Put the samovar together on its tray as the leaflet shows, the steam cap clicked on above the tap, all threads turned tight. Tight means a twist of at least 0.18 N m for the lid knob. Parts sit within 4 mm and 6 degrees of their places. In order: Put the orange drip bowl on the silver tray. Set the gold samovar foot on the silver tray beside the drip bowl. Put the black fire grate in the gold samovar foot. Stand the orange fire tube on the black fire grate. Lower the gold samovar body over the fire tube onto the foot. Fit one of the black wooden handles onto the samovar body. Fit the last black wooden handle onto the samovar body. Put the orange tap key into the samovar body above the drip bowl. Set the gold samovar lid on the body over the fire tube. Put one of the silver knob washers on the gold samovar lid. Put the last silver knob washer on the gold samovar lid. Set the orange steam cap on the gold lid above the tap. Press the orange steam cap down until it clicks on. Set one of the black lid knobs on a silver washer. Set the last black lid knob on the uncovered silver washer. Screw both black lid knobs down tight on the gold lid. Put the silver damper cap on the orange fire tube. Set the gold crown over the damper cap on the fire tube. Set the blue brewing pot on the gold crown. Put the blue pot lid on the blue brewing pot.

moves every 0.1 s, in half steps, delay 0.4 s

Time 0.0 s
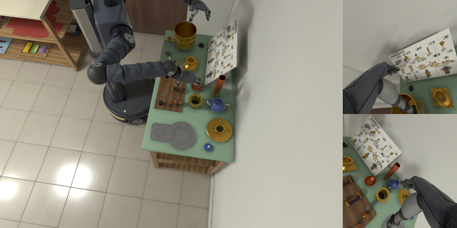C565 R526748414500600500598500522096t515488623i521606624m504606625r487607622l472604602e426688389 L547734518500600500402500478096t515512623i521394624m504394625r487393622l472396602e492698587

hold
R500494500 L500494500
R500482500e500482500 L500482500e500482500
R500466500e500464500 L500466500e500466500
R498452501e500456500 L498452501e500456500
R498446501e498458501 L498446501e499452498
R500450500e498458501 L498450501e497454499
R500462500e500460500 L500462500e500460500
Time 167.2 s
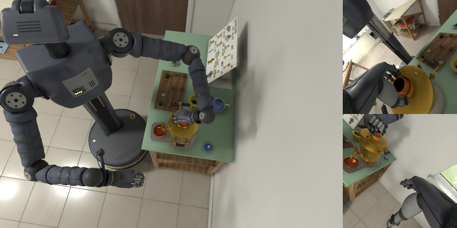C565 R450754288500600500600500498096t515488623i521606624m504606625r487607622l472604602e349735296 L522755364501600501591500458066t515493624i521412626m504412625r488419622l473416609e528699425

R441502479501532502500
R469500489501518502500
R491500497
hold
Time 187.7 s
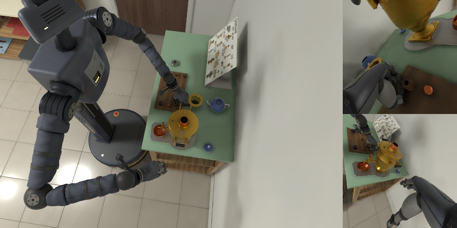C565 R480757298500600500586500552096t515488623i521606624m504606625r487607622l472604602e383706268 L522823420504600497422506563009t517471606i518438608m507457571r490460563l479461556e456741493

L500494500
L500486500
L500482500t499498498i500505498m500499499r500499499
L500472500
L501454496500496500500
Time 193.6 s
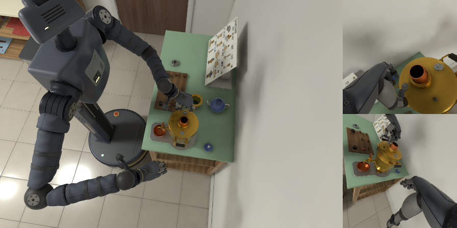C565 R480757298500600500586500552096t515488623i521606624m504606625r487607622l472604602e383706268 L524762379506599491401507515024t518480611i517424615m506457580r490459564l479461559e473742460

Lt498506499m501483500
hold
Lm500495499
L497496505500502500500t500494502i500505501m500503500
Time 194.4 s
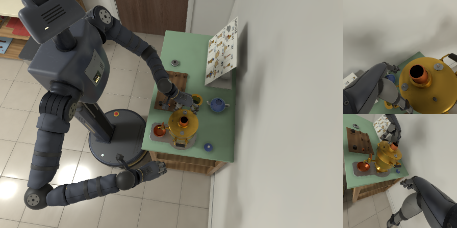C565 R480757298500600500586500552096t515488623i521606624m504606625r487607622l472604602e383706268 L524762379506599491401507516096t516512623i524396625m506394626r490459566l479461559e473742460

L442514599504544499500t500488500i500509500m500511500
L450552584504546499500t500486500i500510499m500512499
L465588560501544497500t500488500i500510500m500512500
L476612537501540497500t500490500i500511500m500512500
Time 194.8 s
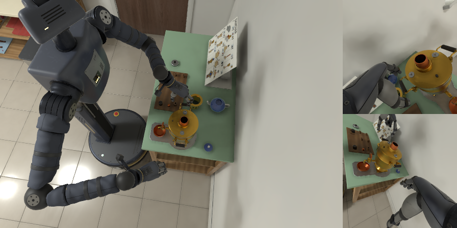C565 R480757298500600500586500552096t515488623i521606624m504606625r487607622l472604602e383706268 L514755396505600492407508537072t515496624i524409626m506409626r490459566l479461559e469738482

L482622529501538497500t500492500i500512500m500510500
L483622526501540497500t500498500i500505500m500505500
L484622528501540497500t500498500i500505500m500503500
L483618526501536497500t501498500i500502500
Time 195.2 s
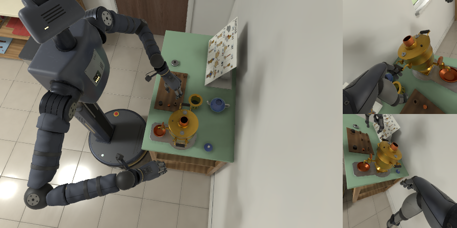C565 R480757298500600500586500552096t515488623i521606624m504606625r487607622l472604602e383706268 L506773409505600492425509565043t515481624i524422626m506424626r490459566l479461559e457732504

L490600520501526497500t501491498i500506499m500505498r500500498l500500499
L495574510499514498500t500498500i500502500m500502500r499500500l500500501
L499542503i501500500m500499500
L498516501500502500500i500498500m500498501r500500501
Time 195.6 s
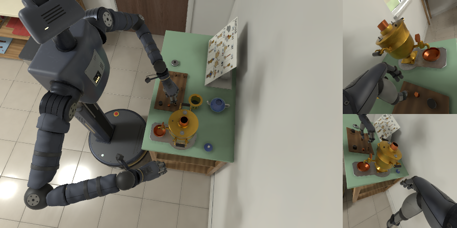C565 R480757298500600500586500552096t515488623i521606624m504606625r487607622l472604602e383706268 L502799415504600492447508584032t515477624i524430626m506430625r490459566l479461559e455730508

L498504501
L500500500t500501500
hold
hold
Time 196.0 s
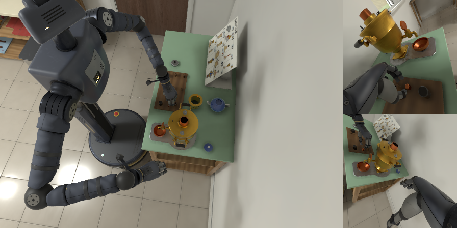C565 R480757298500600500586500552096t515488623i521606624m504606625r487607622l472604602e383706268 L502810417504600492452509588029t515475624i524431625m506431625r490459566l478461560e455731507

hold
L499520496
L498538492
L498538494
L501528497
L500514500
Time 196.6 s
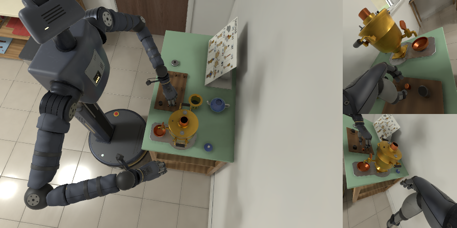C565 R480757298500600500586500552096t515488623i521606624m504606625r487607622l472604602e383706268 L502810417504600492452509588030t515476624i524431625m506431625r490459566l478461560e456732506

L500504500
hold
hold
Lt500496500i500503500m500504500
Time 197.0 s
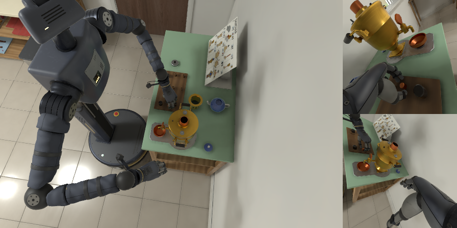C565 R480757298500600500586500552096t515488623i521606624m504606625r487607622l472604602e383706268 L502817416504600492452509588030t515476624i524431625m506431625r490459566l478461560e455735503

Lt500495500i500504500m500505500
Lt500495500m500505500
Lt500495500i500504500m500505500
Lt500496500i500504500m500505500
Lt500496500i500504500m500505500
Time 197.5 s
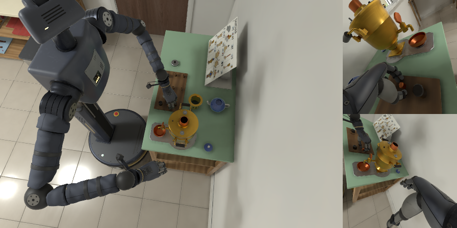C565 R480757298500600500586500552096t515488623i521606624m504606625r487607622l472604602e383706268 L502818416504600492452509588025t515473624i524433625m506434625r490459566l478461560e455735503

Lt500496500i500504500m500505500
Lt500496500i500504500m500505500
Lt500501500i500504501m500500499
Li500505500
